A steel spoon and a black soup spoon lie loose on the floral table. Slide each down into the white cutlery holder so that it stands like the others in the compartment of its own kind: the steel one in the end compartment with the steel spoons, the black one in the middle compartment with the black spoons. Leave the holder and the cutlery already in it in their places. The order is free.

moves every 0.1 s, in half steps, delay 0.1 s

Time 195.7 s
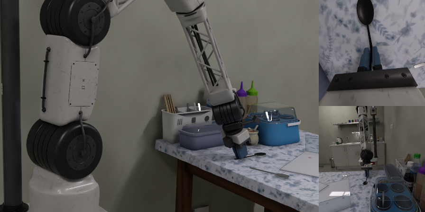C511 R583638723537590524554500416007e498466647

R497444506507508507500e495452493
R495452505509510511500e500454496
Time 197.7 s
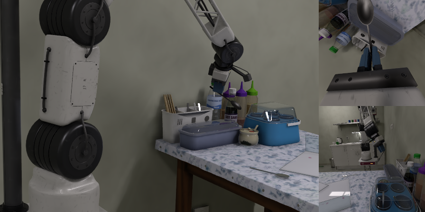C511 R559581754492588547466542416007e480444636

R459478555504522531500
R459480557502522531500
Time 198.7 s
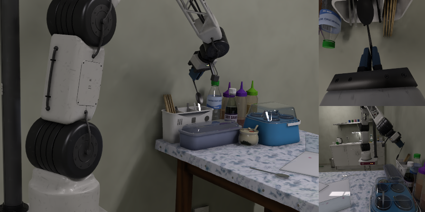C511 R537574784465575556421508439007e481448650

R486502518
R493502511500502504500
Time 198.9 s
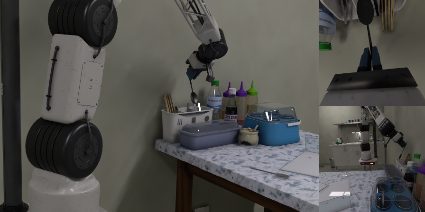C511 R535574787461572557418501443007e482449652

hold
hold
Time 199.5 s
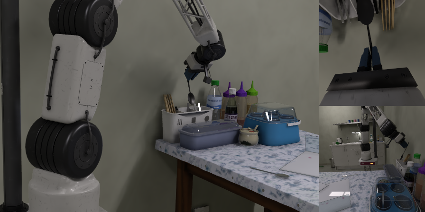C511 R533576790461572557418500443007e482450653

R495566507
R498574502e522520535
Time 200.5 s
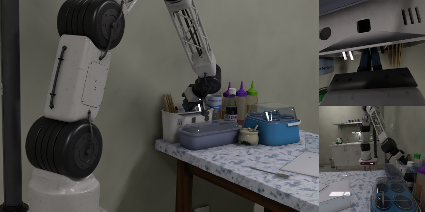C511 R533608790461572557418500443007e491462668

hold
R500500500
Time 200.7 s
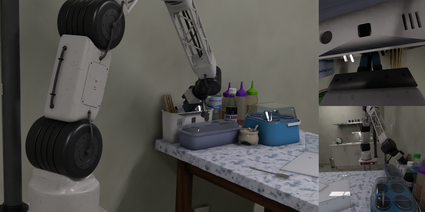C511 R533609789461572557418500443007e492463668

hold
hold
R500500500500500500511
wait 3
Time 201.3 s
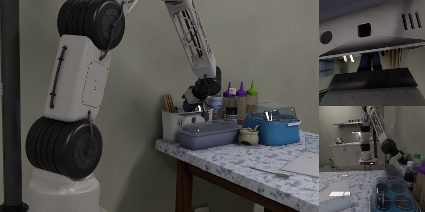C511 R533609789461572557418500443007e492463668

hold
hold
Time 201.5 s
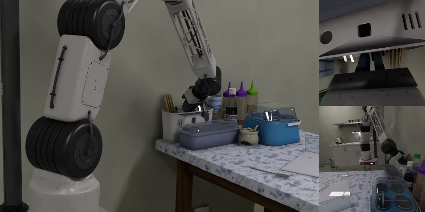C511 R533609789461572557418500443013e492463668

R502490498
R505474493
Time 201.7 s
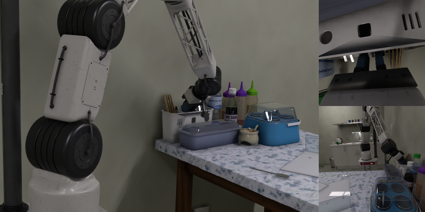C511 R533609789461572557418500443018e492463668

R512456483
R520444472
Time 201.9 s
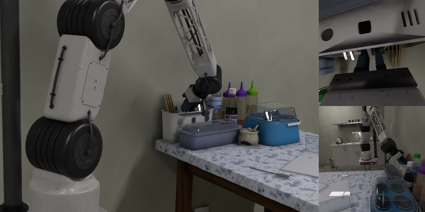C511 R534607789461572557418500443018e491461667

R523444465
R525454463
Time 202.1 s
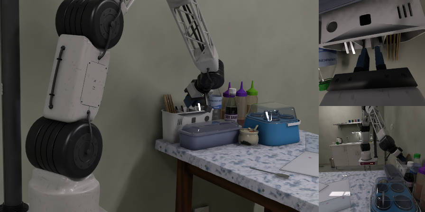C511 R535603787461572558418501443018e490459663

R520472472
R510488487
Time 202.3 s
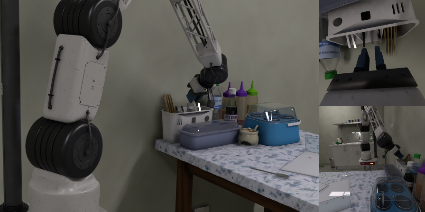C511 R538596782461572557418501443018e489456658

hold
R500500500
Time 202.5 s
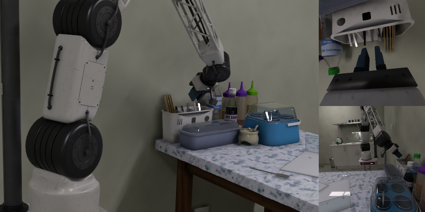C511 R539594780461572557418500443018e489455657

hold
R502500496500500498500
R515500478499502492500
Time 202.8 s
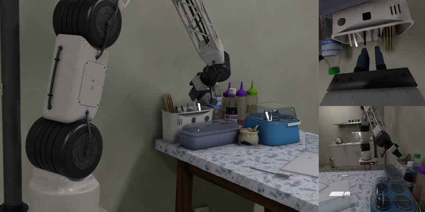C511 R539594780461572557418500443018e489455657

R528502453498504486500
R541502429497506477500
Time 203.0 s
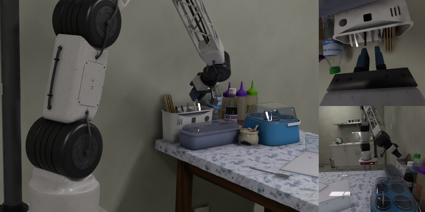C511 R540594779462572557418501443018e489454656

R551504414495506473512
R554504406492506471500
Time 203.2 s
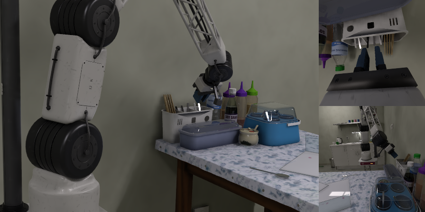C511 R544595773468575557417506445018e488452651

R556506404492506471500
R556506404491504473500e490474452
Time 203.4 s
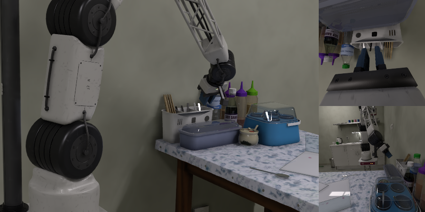C511 R551595761479580556417516447018e486450645

R556506404489504472500
R554508404487502474500
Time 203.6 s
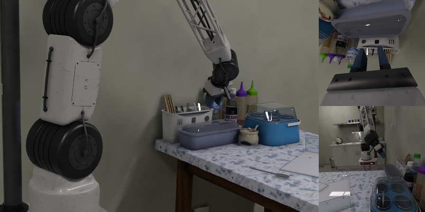C511 R557596751489583554418523448030e485447640

R554510404485502474500
R554516402483502476500
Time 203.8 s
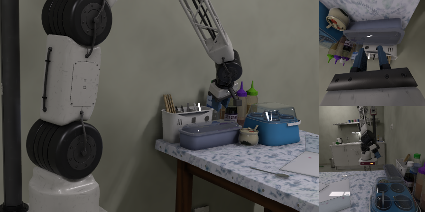C511 R563596741497586551420528447030e484446635

R554516404481500475500
R554520404479500475500
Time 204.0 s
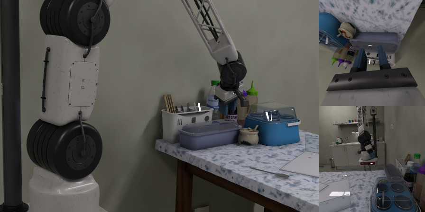C511 R569598731505589546422533446030e484444631

R554524406477500477500
R547530413474498481500
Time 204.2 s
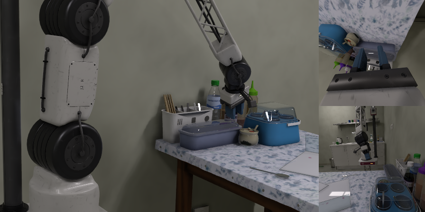C511 R575600720513591539425535444030e484444629

R542532423474498483500
R537534432472498484500
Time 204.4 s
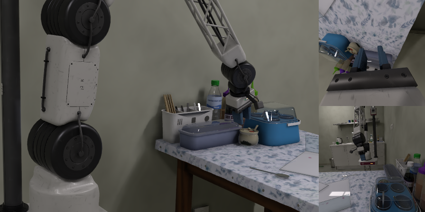C511 R579602713518592534428536441030e486443627

R531536441471498486500
R528538449469498488500
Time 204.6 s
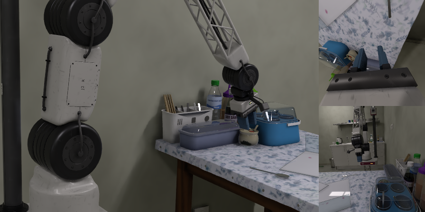C511 R584606704525594523431534436030e488443628

R524544455467498490500
R521550458463500491500
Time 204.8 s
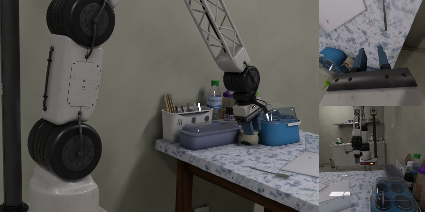C511 R587610698529595513433530432030e491445629

R516552466463500493500
R511550473462500497500
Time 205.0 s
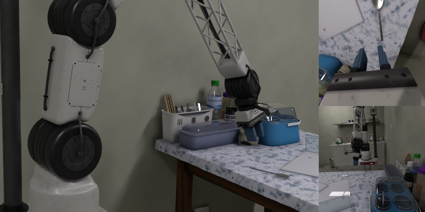C511 R589615694532595501434523428030e494447632

R509550479462502499500
R506550483464502500500
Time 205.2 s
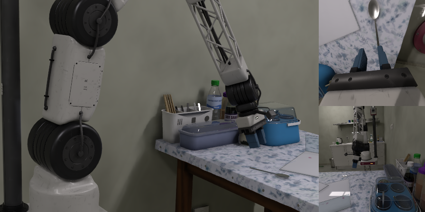C511 R590620690533594488434514426030e498451636

R505554491476500499500
R501556494488500501500
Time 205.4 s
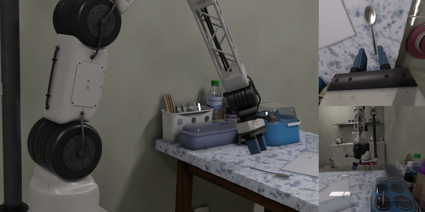C511 R591626689533591476434504425030e502455641

R500550498
R500540500
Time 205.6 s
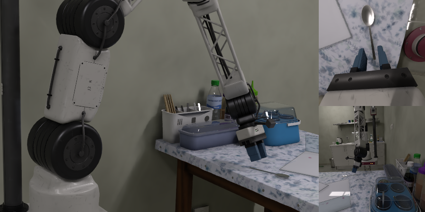C511 R591632688533590471434500425030e506459645

R500528500
R500516500
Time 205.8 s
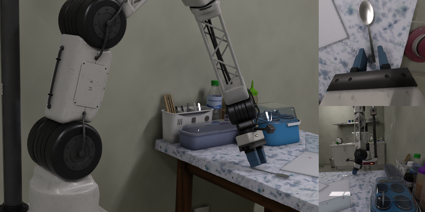C511 R591636688533590471434500425030e508461647

R500508500
hold
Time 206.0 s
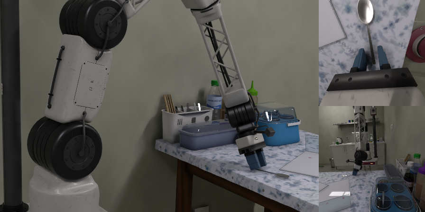C511 R592638688533590471434500425029e509462648

hold
R500504500500500500470
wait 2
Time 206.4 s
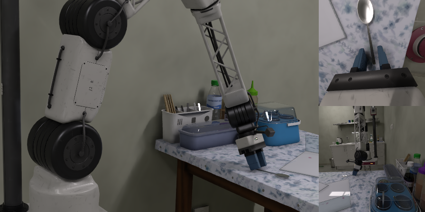C511 R592638688533590471434500425030e509462648

hold
hold
